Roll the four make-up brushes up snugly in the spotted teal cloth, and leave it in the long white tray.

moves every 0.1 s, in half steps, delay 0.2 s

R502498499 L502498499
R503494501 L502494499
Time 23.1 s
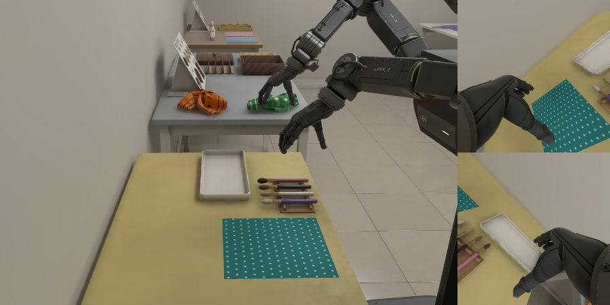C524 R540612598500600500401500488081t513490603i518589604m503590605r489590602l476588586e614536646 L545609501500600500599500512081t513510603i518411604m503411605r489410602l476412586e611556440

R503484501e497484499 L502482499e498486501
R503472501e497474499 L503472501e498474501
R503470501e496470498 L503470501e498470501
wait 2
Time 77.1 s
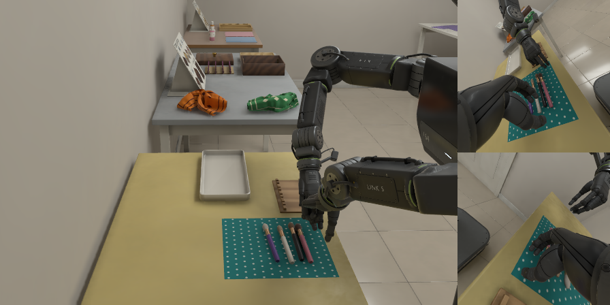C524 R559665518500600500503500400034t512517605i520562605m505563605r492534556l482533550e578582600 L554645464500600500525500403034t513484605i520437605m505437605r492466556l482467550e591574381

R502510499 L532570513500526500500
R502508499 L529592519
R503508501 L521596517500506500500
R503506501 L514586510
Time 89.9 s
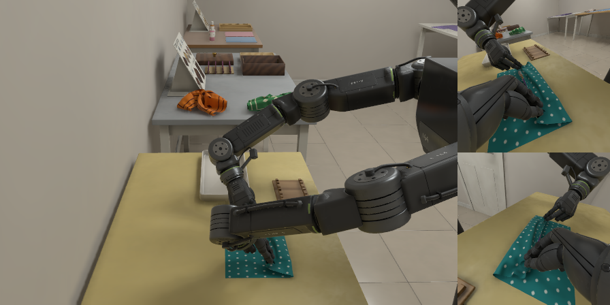C524 R521665513551586502503500400000t514532606i521539605m507540607r492536548l481535543e560597557 L524664469550586502504500400000t513469606i520460605m507460607r491464548l482465544e566600422

hold
hold
hold
hold
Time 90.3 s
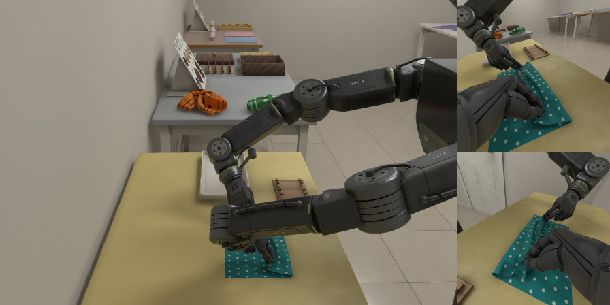C524 R521664514550586502503500400000t514532606i521539605m507540607r492536548l481535543e560597556 L524664469550587502504500400000t513469606i520460605m507460607r491464548l482465544e566600422

hold
hold
Ri497495498
Rt500507497i499500500m499499498r500500501l500500501 Lt500492497i500499500m499501498r500500501l500500501
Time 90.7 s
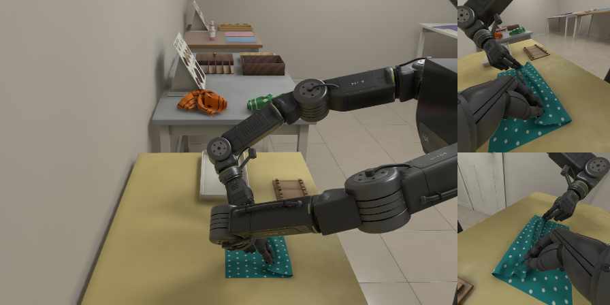C524 R521664514550586502503500400000t514532606i521539605m507540607r492536548l481535543e560597556 L524664469550587502504500400000t513469606i520460605m507460607r491464548l482465544e566600422

Rt499496499i501510502m500511500r500498503 Lt500503499i502488502m499490499r500501504
Rt499486499i501519502m500519500r500500504l500499503 Lt500513499i500480501m500480500r500502506l500501504
Rt499483499i500520500m500518499r500499503l501498505 Lt499517499i500484500m499481499r500501504l500501503
Rt500487500i500515499m499514499 Lt500513500i499487499m499486499
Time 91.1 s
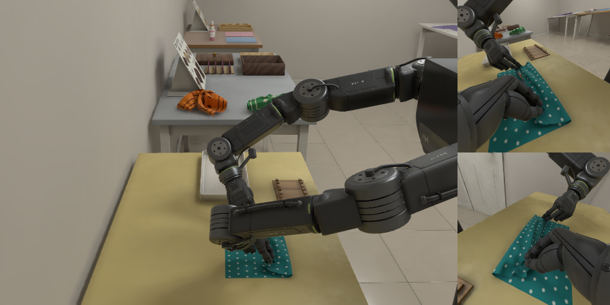C524 R521665514550586502503500400007t513529605i521547607m507549606r492534551l481535545e560597556 L524664469550587502504500400008t513472605i521451606m506451606r492465551l481466545e566600421

Rt500494500i499508498m499507499r500500502 Lt500506500m499494499r500500502l500500501
Rr500500502l500500502 Ll501500501
hold
Rr500500502 Lr500500501l500500501
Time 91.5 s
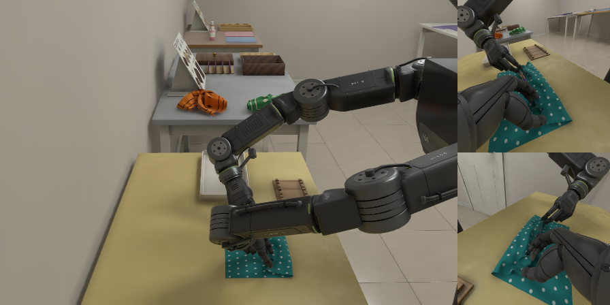C524 R521665514550586502503500400034t513516605i520562605m506563605r492534553l482533549e560597556 L524664469550587502504500400034t513484605i520438605m506437605r492466554l482466548e566600421

Ll500500501
hold
R503496501499500503500
R496486501499500513500 L493486500499500513500e497482492
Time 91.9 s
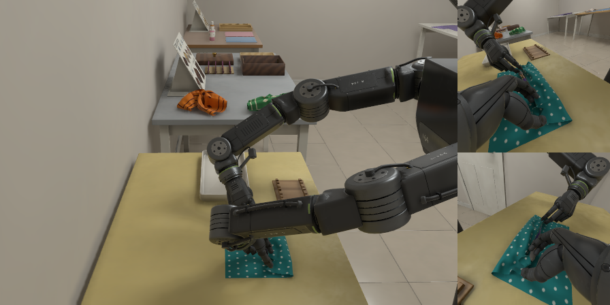C524 R521664514550586502503500400035t513516605i520562605m506563605r492534555l482533550e560597556 L524664469550587502504500400035t513484605i520438605m506437605r492466555l482466549e566600421

R482472502500500529500e500468540 L478472500499500527500e500464474
R469462504498500542500e504460557 L465462497498500542500
R461462502498498549500e509472558 L455462496498500549500
R453468504498500552500e509484551 L446472494499500553500
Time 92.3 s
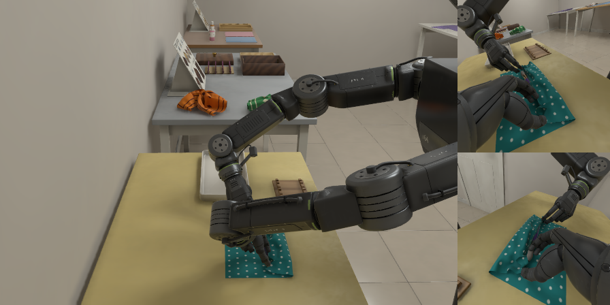C524 R519663514544590502504500400035t513516605i520562605m506563605r492534555l482533550e559594559 L522663469543590501504499400035t513484605i520438605m506437605r492466555l482466549e566598420

R447480506497500554500 L440484491499500553500
R444498510498500552500 L437500491499500550500
R444516510497500547500 L437516491498500544500
R456536509498500534500 L450536492499500532500
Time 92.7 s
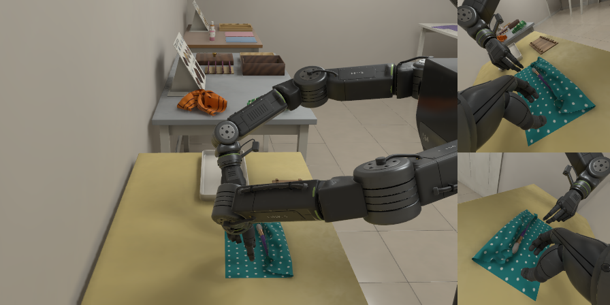C524 R509659515514599501504500400035t513516605i520562605m506563605r492534555l482533550e561590569 L511659467514599500504500400035t513484605i520438605m505437605r492466555l482466549e566592414

R468552506 L463552495499500520500
R485548503 L482548498
L493534500
R501512502 L500514500
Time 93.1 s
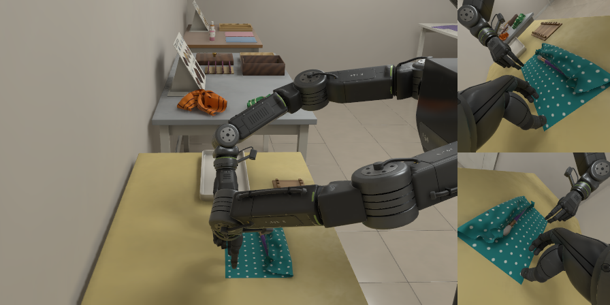C524 R502665516500600500504500400035t513516605i520562605m506563605r492534555l482533550e561595568 L503666466501600500504500400035t513484605i520438605m505437605r492466555l482466549e566597417

hold
hold
hold
hold
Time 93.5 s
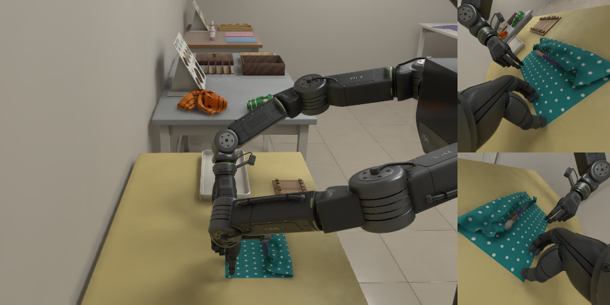C524 R502667516499600500504500400035t513516605i520562605m506563605r492534555l482533550e562596567 L503667466500600500504500400035t513484605i520438605m505437605r492466555l482466549e566598418

hold
hold
hold
hold
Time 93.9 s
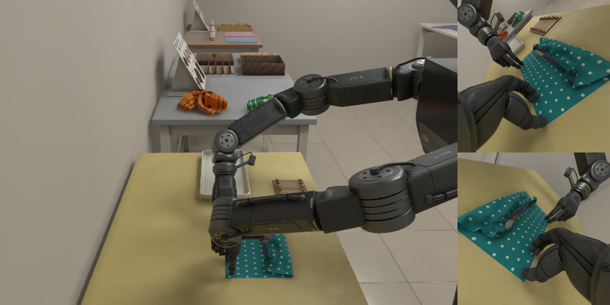C524 R502667516500600500504500400035t513516605i520562605m506563605r492534555l482533550e562596567 L503668466500600499504499400035t513484605i520438605m505437605r492466555l482466549e566598418

hold
hold
hold
hold
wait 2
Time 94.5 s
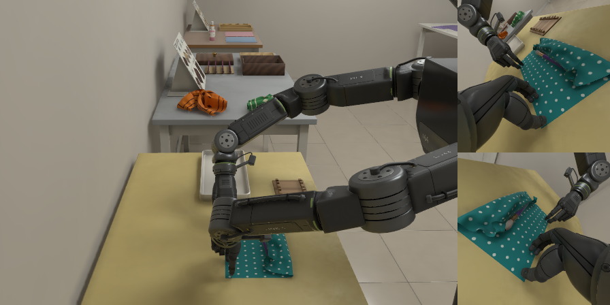C524 R502667516500600500504500400035t513516605i520562605m506563605r492534555l482533550e562596567 L503668466500600499504499400035t513484605i520438605m505437605r492466555l482466549e566598418

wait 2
R503500501
R501504502499500498500 L502502499
R501508502 L501504497503500501500
R501508502 L502506499
R502508499 L503506498
R503506501 L504506499
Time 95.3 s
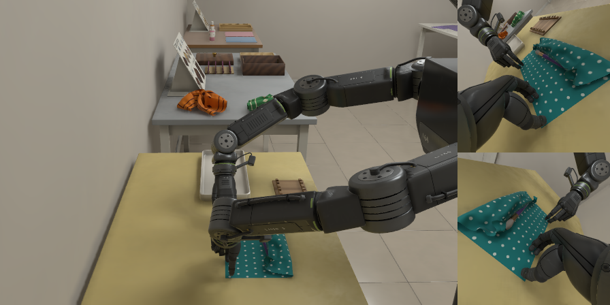C524 R502668516500600500504500400035t513516605i520562605m506563605r492534555l482533550e562596567 L503668466500600500504500400035t513484605i520438605m505437605r492466555l482466549e566598418

R504506499 L504506499
R504506499 L503506501
L503506501
R503506501
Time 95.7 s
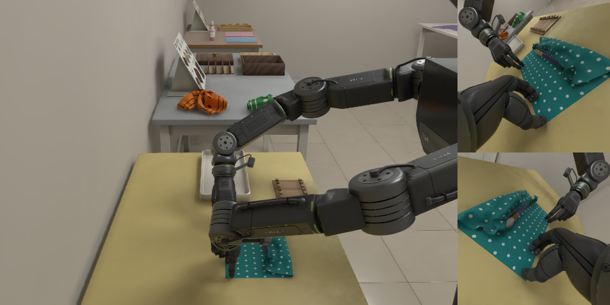C524 R502669516500600500504500400035t513516605i520562605m506563605r492534555l482533550e562597566 L503669466500600501504501400034t513484605i520438605m505437605r492466555l482466549e566599418

Lt500499500
L502506499
Rt501501500
hold
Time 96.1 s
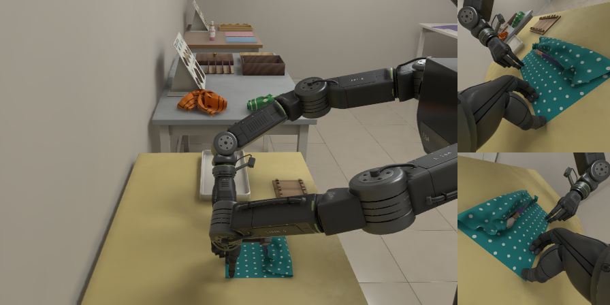C524 R502669516500600500504500400035t512515605i520562605m505563605r492534555l482533550e561598565 L503669466500600500504500400035t512485605i520438605m505437605r492466555l482466549e566599419

Li499500500
hold
Lm500501500
hold
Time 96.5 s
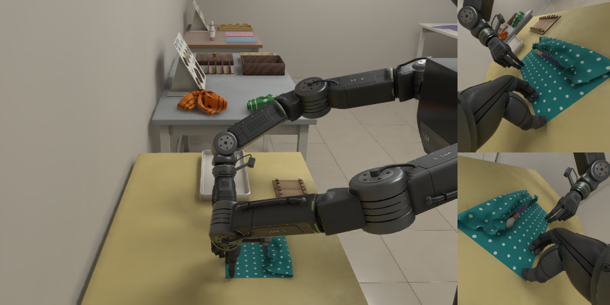C524 R502669516500600500504500400035t512516604i520562605m505563605r492534555l482533550e561598565 L503669466500600500504500400035t513484605i520438605m505437605r492466555l482466549e566599419

Rt501505500i500496500m500496500 L503506501t500495500i500504500m500504500l501501501
R502504496 L502504503m500505500
R503504493t500505500i500496500m500495500 L502504506i500505500m500505500
R502504492t500505500i500496500m500495500 L501504509t500494500i500505500m500505500
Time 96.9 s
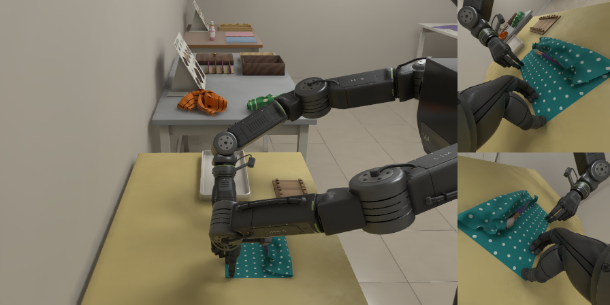C524 R502669516500600500504500400034t512516605i520562605m505562605r492534555l482533550e561598565 L503669466500600500504500400034t513484605i520438605m505438605r492466555l482467549e566599419

R503504491t500505500i500496500m500495500 L501504509t500494500i500505500m500505500
R503504491t500506500i500496500m500495500 L502504511t500493500i500505500m500505500
R503504491t500506500i500496500m500495500 L502504511t500492499i500505500m500505500
R503504491t500507499i500496500m500495500 L502504511t500492499i500505500m500505500
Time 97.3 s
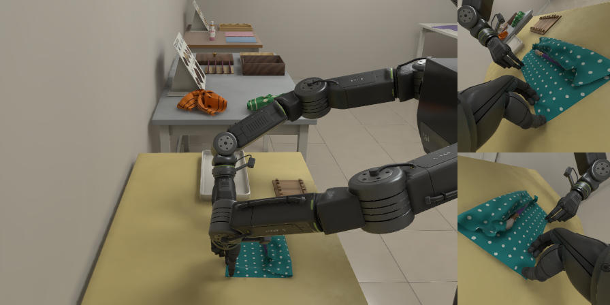C524 R502669515500600500504500400025t512519605i520556605m505555605r492534555l482533550e561598565 L503669467500600500504500400025t512483605i520445605m505446605r492466555l482467550e566599420

R503504491t501507499i500496500m500495500 L502504511t500492499i500505500m500505500
R503504491t501507499i500496500m500495500 L504502509i500505500m500505500
R503504491i500496500m500495500 L504502509t500494500i500505500m500505500
R503504491t500504500i500496500m500495500 L504504509t501495500i500505500m500505500
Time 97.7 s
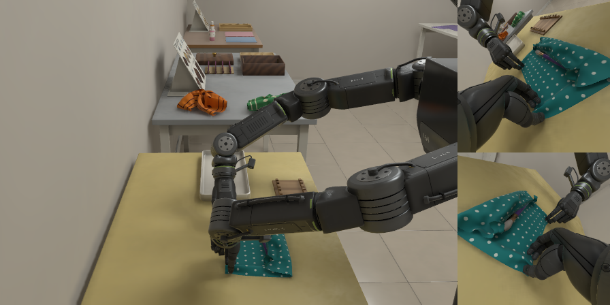C524 R502669514500600500504500400016t512523605i520552605m505550605r492534555l482533550e561598564 L503669468500600500504500400014t512478605i520450605m505451605r492466555l482467550e566600420

R503504491t500504500i500496500m500495500 L503504508t501495500i500505500m500505500
Ri500496500m500495500 L503504508t501493500i500505499m500505500
Rt500505500i500496500m500495500 Lt500493500i500506499m500505500
Rt500505500i500496500m500496500 Lt500492500
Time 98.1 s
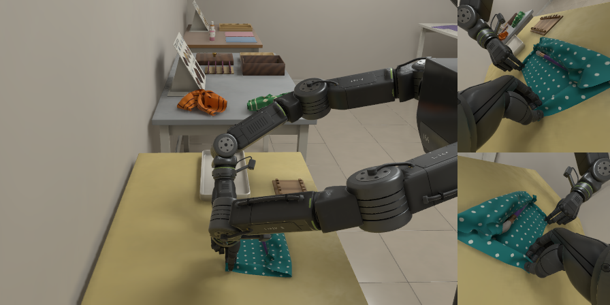C524 R502669512500600500504500400004t512528604i520546605m506543605r492534555l482533550e561598563 L503669470500600500504500400003t512473605i520457606m506458605r492466555l482467550e566600421

Rt500505500i500496500m500497500 Lt500490499
Rt500507500i500496499 Lt501489498
Rt501506499i499499500m499497499 Lt501488498i500501500m499503499
Rt501513496i498496498m499494497r500500499l501500499 Lt501484495i499504499m499506497r500500499l500500499
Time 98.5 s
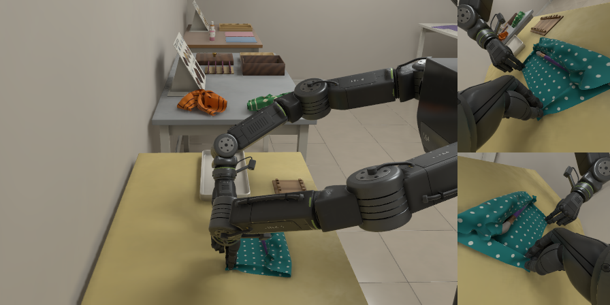C524 R502669512500600500504500400000t512529605i520542605m506540606r492534555l482533550e561598563 L503669470500600500504500400000t512471606i520462604m506460606r492466555l482467550e565600421

Rt502519493i497493497m498491495r500500498l501500498 Lt502479492i497506497m498508495r500500497l500500498
Rt502520493i498492497 Lt503476492i497507497m498509495
Rr500500498l500500498 Ll501500498
Rr500500498l500500498 Lr500500498l501500498
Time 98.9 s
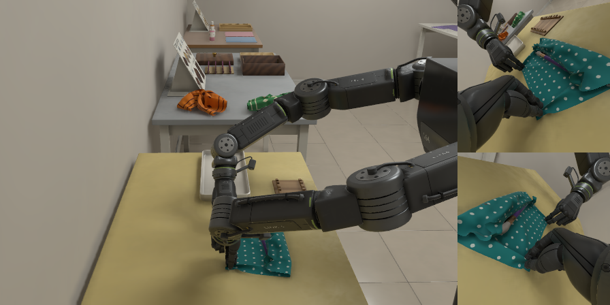C524 R502669512500600500504500400000t513530606i520540605m507540606r492534554l482533549e561598563 L503669470500600500504500400000t512470606i520463604m505460606r492466554l482467549e565600421

Rt502520492r500500498 L503504501t502477492r500500498
Rr500500498l501500498 Lr500500498l500500498
Rr500500498 Lr500500498l500500498
Rr500500498l500500498 Lr500500498
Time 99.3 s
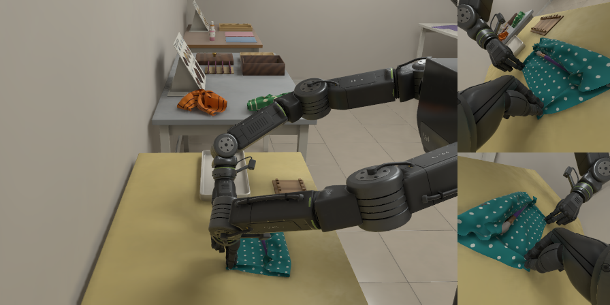C524 R502669512500600500504500400000t513530606i521538604m507540606r492534552l482533547e561598563 L503669470500600501504501400000t512468606i521462604m507460606r492466552l483467547e565600421

Rr500500498l500500498 Lr500500498l500499498
R503504501499500503500t502519493i497495498r500500498 L504502499498500501500t502478492r500499498
R509494503499500510500t501517494i497496498m498492496r500501498l500501499 L511494498499500510500t501480494i497505498m498508496
R518482505499500520500t501516495l500501499 L519482497499502520500t501481494i497504498m498507496l500499499
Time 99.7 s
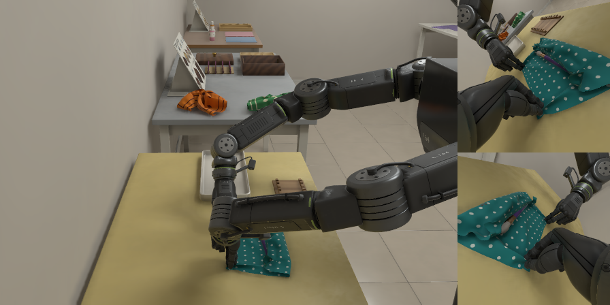C524 R502669512500600500504500400000t513530605i521538604m507540606r492534549l482533544e561598563 L503669470499600501504501400000t513468606i521462604m507460606r492466549l482466544e566600421

R524472508499500527500t501515495i498497498m498493496 L528472496499502527500t501482494r500499499
R526464507498500530500i499497499m498494497r499501499l500501499 L531464496499500527500t501483495m498507496
R525470505t501514496 L527470497500500522500t501484495l500499500
R514482503499500513500 Lr499499500
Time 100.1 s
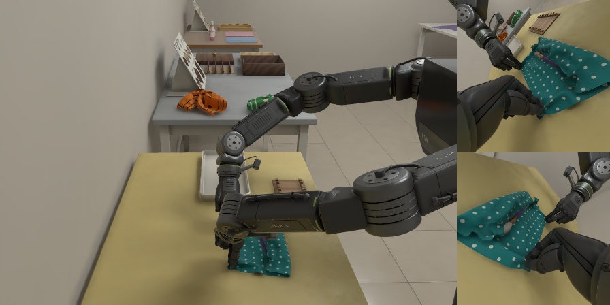C524 R504666513488599500504500400000t512530606i519538604m507540606r492535548l482534543e563593574 L505666470488599499503500400000t512468606i520462604m507460606r492465547l482465543e568595411

hold
Ri499497499 Lt501484495i498504498
Rt501513496 Lm498506497
Rr500500501
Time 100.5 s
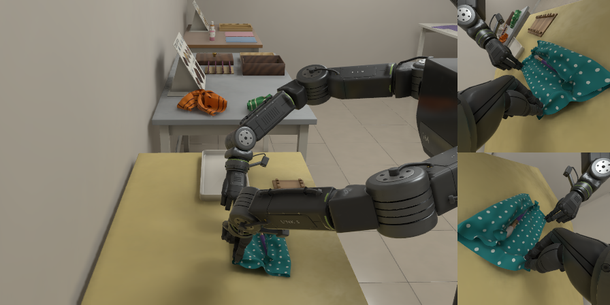C524 R505664513483598499504500400000t512530606i520539605m506540606r491536547l482535543e564591577 L507664469483598499503500400000t512468606i520462604m507460606r491464547l482465543e570594407

Rl500500501 Lt501485496
Li499503499
Ll500501501
hold
hold
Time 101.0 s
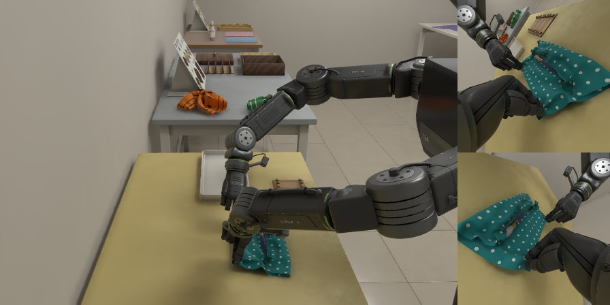C524 R505664513483598499504500400000t512530606i520539605m506540606r491535548l481535544e564591577 L507664469483598499503500400000t512468606i520462604m506460607r491464547l482465543e570594407

hold
hold
hold
hold
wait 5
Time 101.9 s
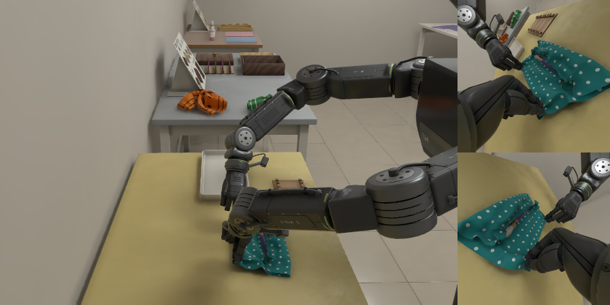C524 R505664513483598499504500400000t512530606i520539605m506540606r491535548l481535544e564591577 L507664469483598499503500400000t512468606i521461604m506460607r491464548l481466544e570594407

hold
hold
hold
hold
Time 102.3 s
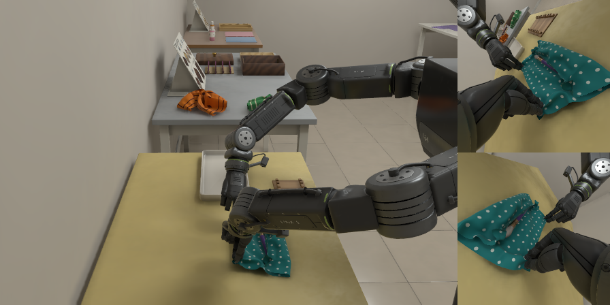C524 R505664513483598499504500400000t512530606i520539605m506540606r491535548l481535544e564591577 L507664469483598499503500400000t512468606i521461604m506460607r491464548l481466544e570594407

hold
hold
hold
hold
